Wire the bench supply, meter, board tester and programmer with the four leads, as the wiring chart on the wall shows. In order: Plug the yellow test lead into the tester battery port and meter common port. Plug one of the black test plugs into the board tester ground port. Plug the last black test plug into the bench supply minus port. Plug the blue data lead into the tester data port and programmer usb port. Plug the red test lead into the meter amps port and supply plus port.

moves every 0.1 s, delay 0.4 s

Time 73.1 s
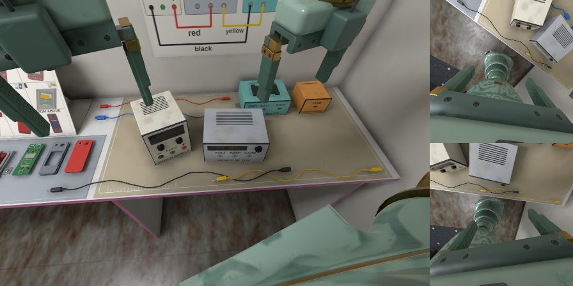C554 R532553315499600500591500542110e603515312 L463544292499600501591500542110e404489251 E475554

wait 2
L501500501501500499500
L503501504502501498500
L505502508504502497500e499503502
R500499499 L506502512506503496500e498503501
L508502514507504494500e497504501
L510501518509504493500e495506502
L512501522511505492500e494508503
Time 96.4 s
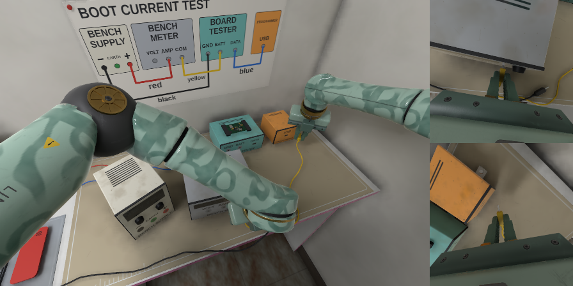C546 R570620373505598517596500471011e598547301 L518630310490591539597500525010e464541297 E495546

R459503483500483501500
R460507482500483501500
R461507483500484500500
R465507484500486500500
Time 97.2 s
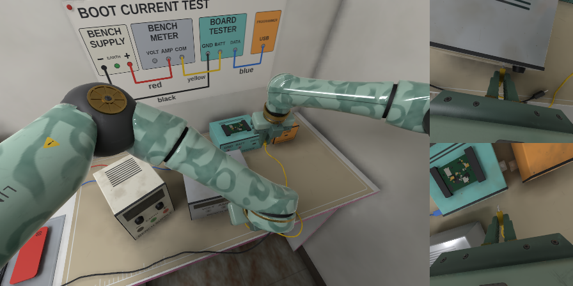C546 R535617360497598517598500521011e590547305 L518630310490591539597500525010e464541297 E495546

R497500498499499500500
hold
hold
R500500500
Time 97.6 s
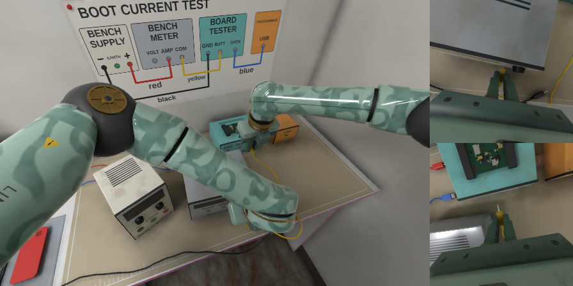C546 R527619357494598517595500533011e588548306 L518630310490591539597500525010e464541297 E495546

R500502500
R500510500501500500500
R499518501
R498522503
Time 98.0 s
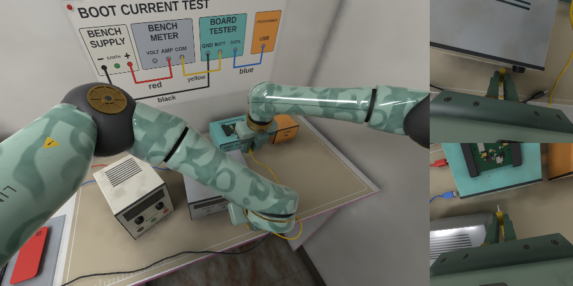C546 R526619356494599516594500534011e587548306 L518630310490591539597500525010e464541297 E495546

R497521505500501501500
R497514506
R497508507
R498503505
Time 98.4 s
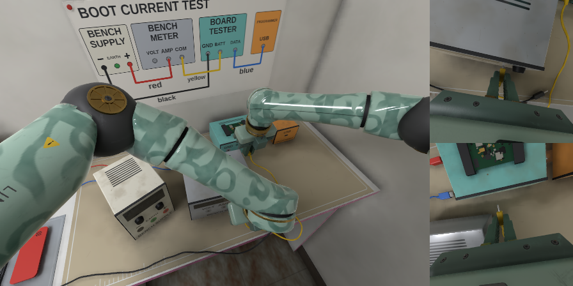C546 R526625357494598517594500534011e586551306 L518630310490591539597500525010e464541297 E495546

hold
hold
hold
R499502502
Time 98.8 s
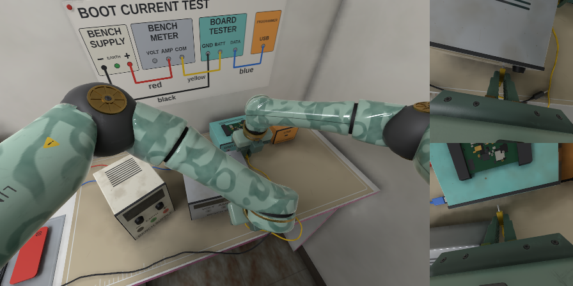C546 R525630360493598516595501533011e582555306 L518630310490591539597500525010e464541297 E495546

R498504505501500499500
R497503506
R498500505
R498499505
R498499506
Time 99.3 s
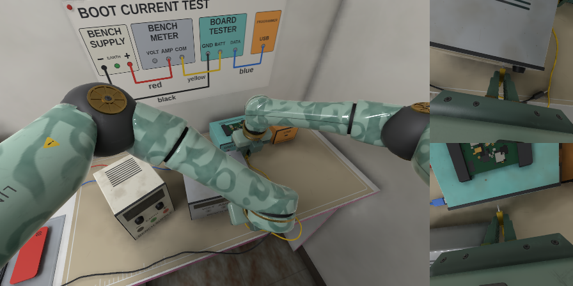C546 R525631360493598517595501533011e582556307 L518630310490591539597500525010e464541297 E495546

R498500507
R497500508
R498500506
hold
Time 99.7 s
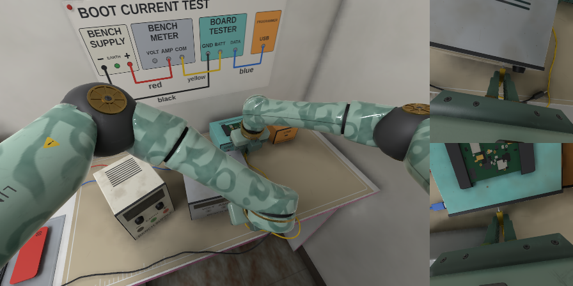C546 R524631362494598517595500533011e580556307 L518630310490591539597500525010e464541297 E495546

hold
hold
hold
hold
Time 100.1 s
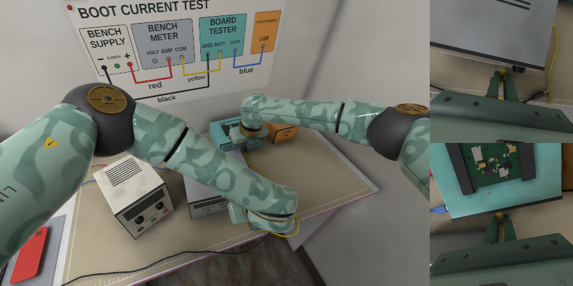C546 R523631364494598517594500533011e577557308 L518630311490591540597500525010e464541297 E495546

R498500507
R496500511
R495500513501500501500
R495500514
hold
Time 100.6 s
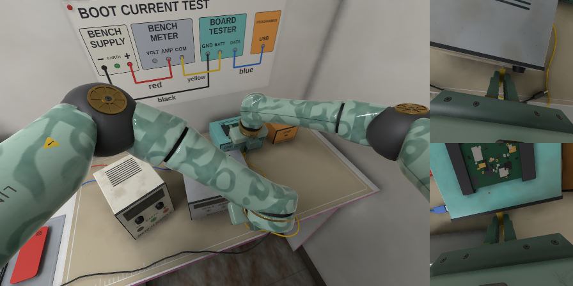C546 R523631364494598517594500533011e577557308 L518630311490591540597500525010e464541298 E495546

hold
hold
hold
R498500508
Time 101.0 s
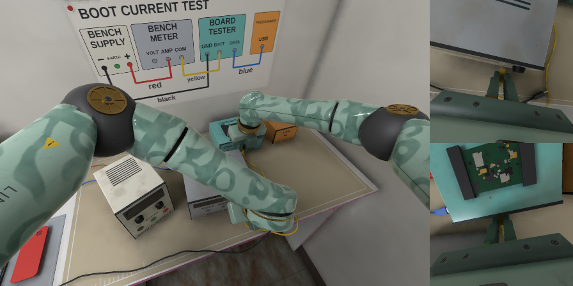C546 R522631367495599515594500533011e574558309 L518630311489591540597500525010e464541298 E495546

R499500504e505495500
R500499501e506495500
R500499500
R500499499
hold
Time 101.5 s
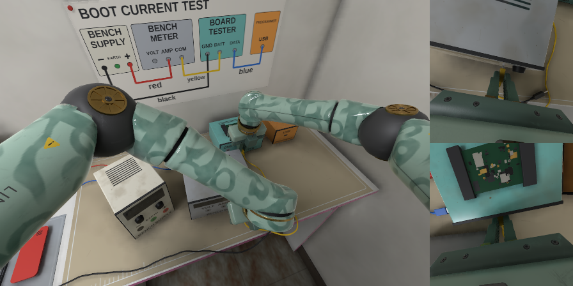C546 R523631366495599515594500533011e574557309 L518630311490591540597500525010e464541298 E495546

hold
R500499499500500500514
hold
R500499500
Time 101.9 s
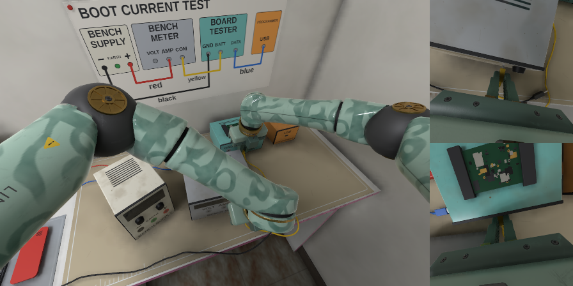C546 R523632365494598517595500533011e577556308 L518630310490591539597500525010e464541297 E495546

hold
R500498500
R500486499
R499472499
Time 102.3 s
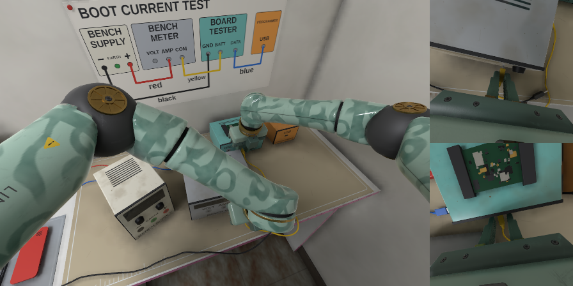C546 R523631365494598517595500533025e577556308 L518630310490591539597500525010e464541297 E495546

R498459496499499500500
R495453491498497499500
R490458478496494498500
R483469464494491497500
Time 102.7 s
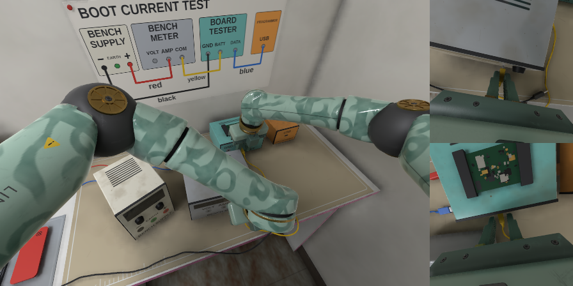C546 R523628365494598517595500533025e577555308 L518630310490591539597500525010e464541297 E495546

R480483455492488496500
R479495452491487496500
R481505457492489496500
R485511465494491497500
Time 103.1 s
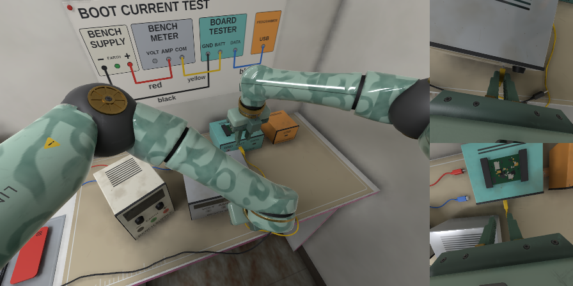C546 R520610358494599513592500538025e580545308 L518630310490591539597500525010e464541297 E495546

R491516479496494498500
R497518492
R500515499
R500510499
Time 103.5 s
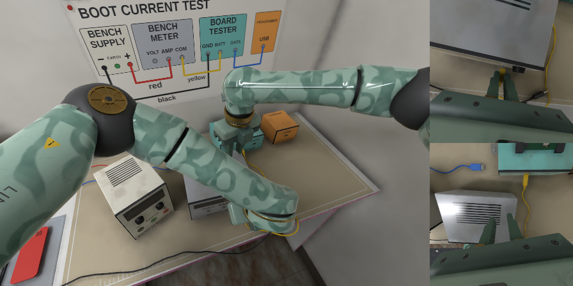C546 R512609340499600503585500553025e578541309 L518630310490591539597500525010e464541297 E495546

R500506499
R500506500
hold
hold
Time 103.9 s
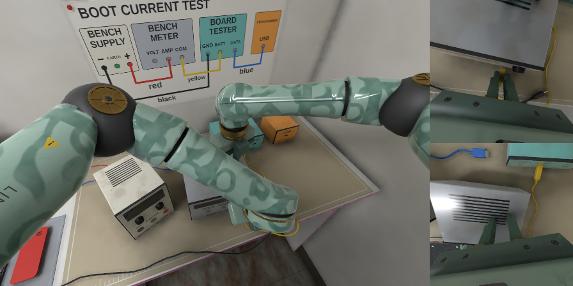C546 R510615337500600500583500556025e576545309 L518630310490591539597500525010e464541297 E495546

R500509498 L498499506
R501512497 L497499510
R501512495 L496499513
R502513493 L496500515
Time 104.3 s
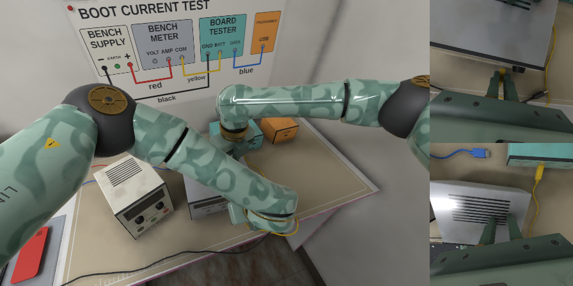C546 R510616337499600500583501556025e576546310 L518630311490591540597500525010e464541298 E495546

L496500515
hold
R502513493
hold
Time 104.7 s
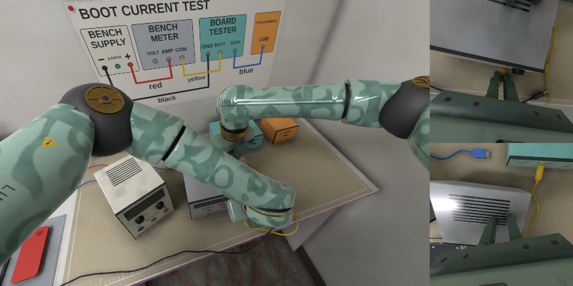C546 R510616337498600501583501556024e577546310 L518630312490592538597500525010e463541298 E495546

R501513495 L498499508
R501513498 L499499504
R500513499 L499499501
R500513500 L500499500
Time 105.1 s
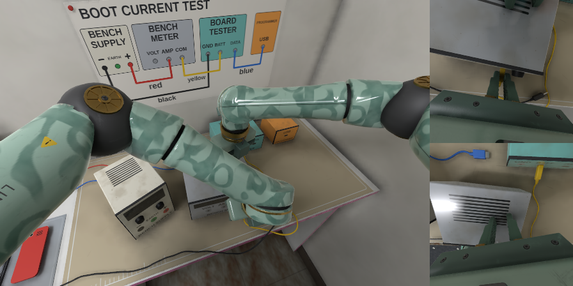C546 R510616337498600502583501555024e577546310 L518630312490592538597500524010e463541298 E495546

hold
hold
hold
hold
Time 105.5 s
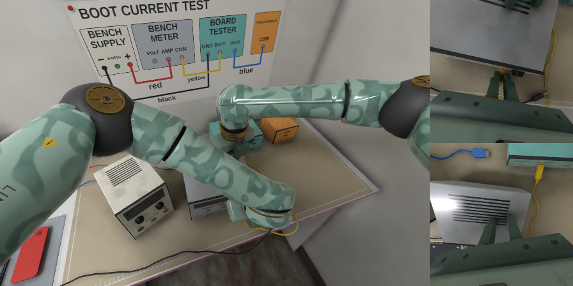C546 R510616337499600500583501556024e576546310 L518630312490591540597500525010e463541298 E495546

hold
L500499500500500500514
hold
hold
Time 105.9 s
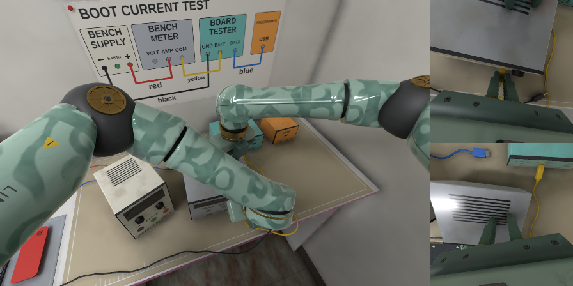C546 R510616337499600500583501556025e576546310 L518630312490591540597500525010e464541298 E495546

hold
R501505500 L500496499
R501492501 L501488494
R506477502500503499500 L502478489
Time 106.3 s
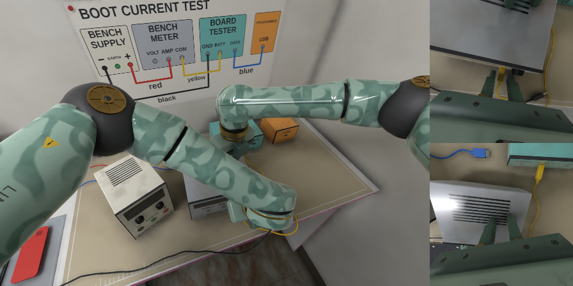C546 R510616337499600500583501556025e576546310 L518630312490591540597500525024e464541298 E495546

R516464504502508500500 L502469485499499500500e496481500
R528467505502513501503 L498464491498499500500
R535476508502517501500 L491464503496499499500
R538482509502518501503 L483470514494499499500
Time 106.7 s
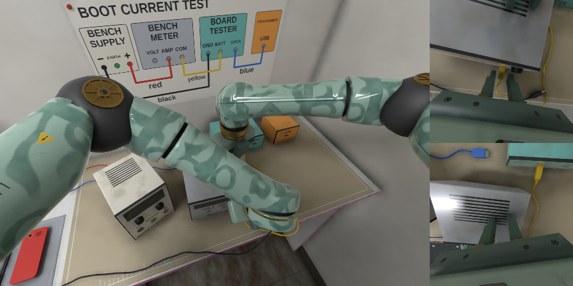C546 R511613336500600500583500556025e576545309 L518626309490591540597500525024e464539297 E495546

R539484509502519500500 L476477522492499498500
R540484509503519500500 L472486525490498498500
R539484509503519500500 L470493526490498497500
R535489505502518500503 L469499527490498497500
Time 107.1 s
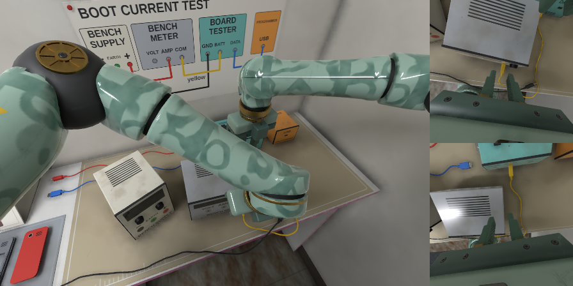C546 R523601340499600503593500538029e586536307 L516612308491593536597500526024e459530298 E495546

R527496496502518500500e520491486 L469501527490498497500
R516506485503519500500 L469502527490498497500
R504517472503519499500 L469502526490498497500
R495525463503519499503 L470502527490498497500
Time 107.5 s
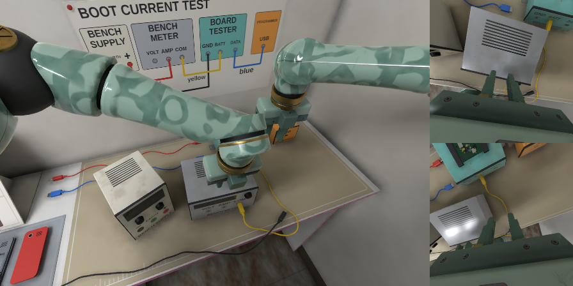C546 R540594343499600508599500511032e599531300 L504606319494597523596500528024e443526300 E495546

R492529459503519499500 L470502527490498497500
R491530458502518499500 L471502526490499497491
R490530458502518499500 L472502524491499497500
R491527460502517500503 L476503521492499498493
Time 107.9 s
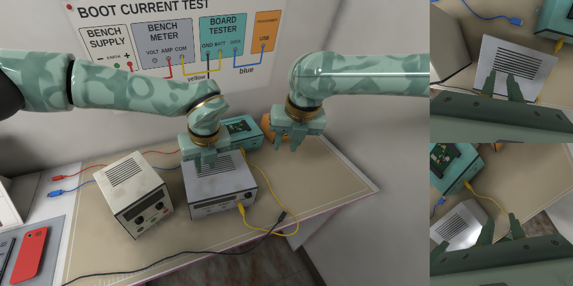C546 R544600333503599512598500480035e606530295 L490607332498600506595500531024e428530300 E495546

R492524465502515500500 L479504518494499498500
R494520472501513499500 L485505514495499498492
R495515479501510499500 L489508509497499499500
R497509486501506500500 L493507506498499500500
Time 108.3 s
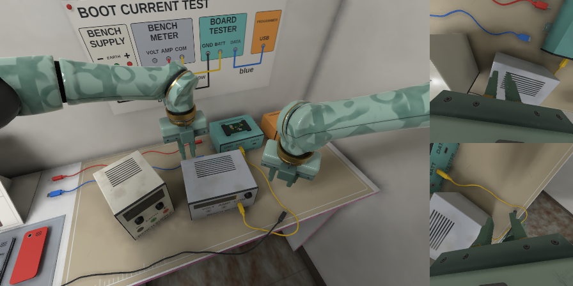C546 R541611318507599514591500457038e605532296 L479608341502600494594500533008e425533300 E495546

R499503493
hold
hold
hold
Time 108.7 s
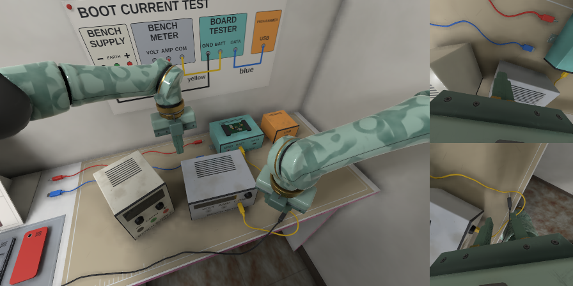C546 R539620307510598515582500442038e599536300 L473611347505599486594500534000e427538300 E495546

R500500500 B501499495
B504494482
B507490467
B508489463
B506492472
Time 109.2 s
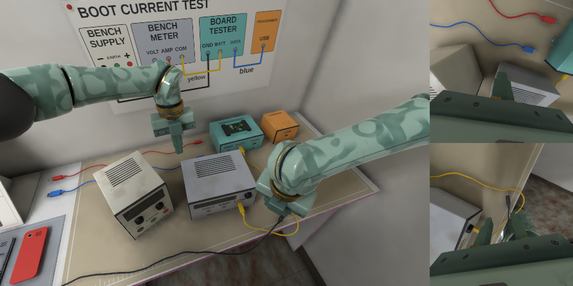C546 R538620306510598515581500442038e599536300 L473611347505599486594500535000e427538300 E495546

hold
hold
hold
hold
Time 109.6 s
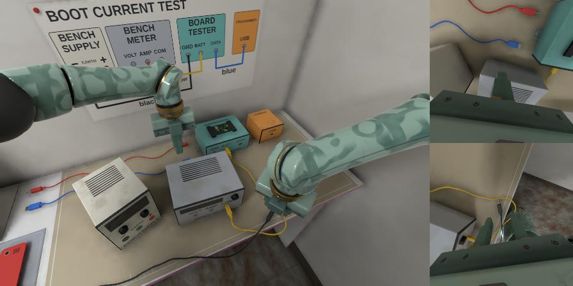C546 R538620306510598514581500442038e598536300 L473611347505599486594500535000e427538300 E495546

hold
R497509501500500500495
R493519503500500500488 L499499499
R491528505
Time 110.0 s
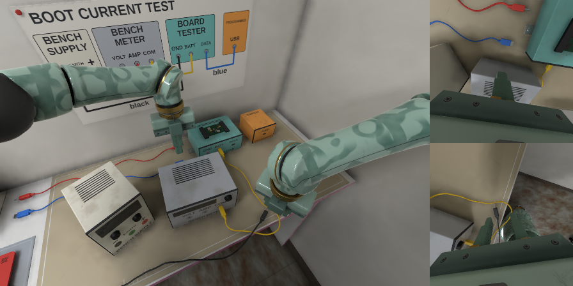C546 R539620306510598515581500442038e599536301 L473611348505599487594500535000e428538300 E495546

R492531505
R494530503
R497525501
R499518500
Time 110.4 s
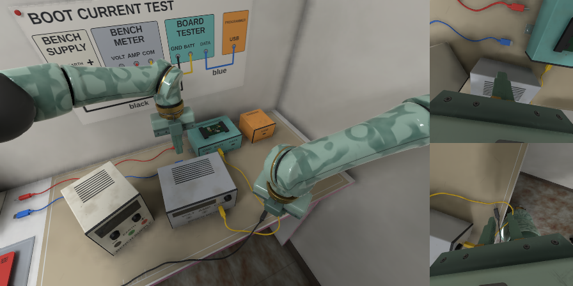C546 R537624307510598514581500442026e597539302 L473611347505599486594500535000e427538300 E495546

R500513500
R500507500
hold
hold
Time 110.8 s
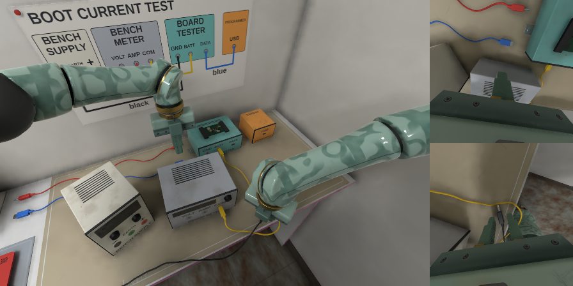C546 R534636309510598514581500442026e593548304 L473611347505599486594500535000e427538300 E495546

hold
R500502499500500500474
hold
hold
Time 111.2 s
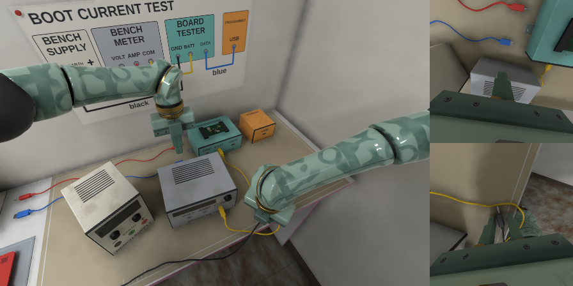C546 R534639309510598515581501442026e592550304 L473611347505599486594500535000e427538300 E495546

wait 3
R500491500 L507507500
R500480501499499500500 L514516499
R500475507500494500500 L511526499
R500477511500489499500 L504533499
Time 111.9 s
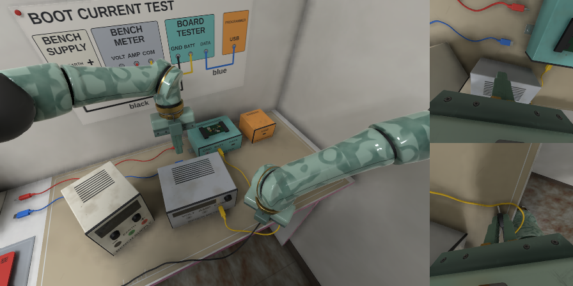C546 R534639309509598515581501442011e592550304 L473611347505599486594500535000e427538300 E495546

R500483515500485499500 L500534499
R500488518500483500500 L500531499
R501490519500483500500 L500525500
R501491518500483500500 L500518499
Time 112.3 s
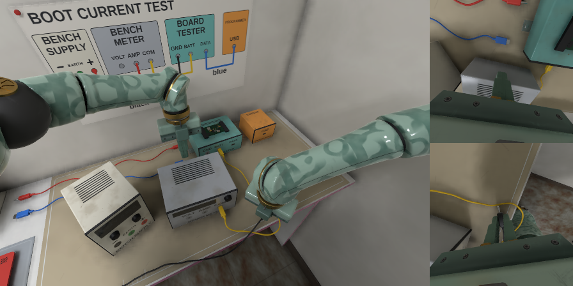C546 R534632311509598515585501447011e594544303 L476619347505599486594501535000e432545301 E495546

R500493514500486500500 L502509494
R500494510500489500500 L504502489
R500496506500494500500 L505499486
L507499482
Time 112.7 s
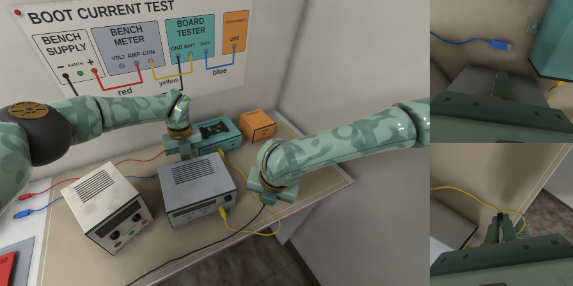C546 R534627317506598517594500466011e596542302 L477630347505599486594500535000e434551300 E495546

L509500478
L511499475
L511499475
L510499477497500499500
